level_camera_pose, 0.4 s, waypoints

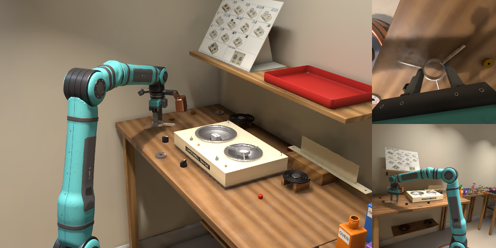R -136 778 1944, 0 100 0, 23 0 97, 53. Base. Camera 826, 0 38 93, 100 1 0
R466695736500600500523500597053 B500500500

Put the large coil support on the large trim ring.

R497682711500600500490500599043
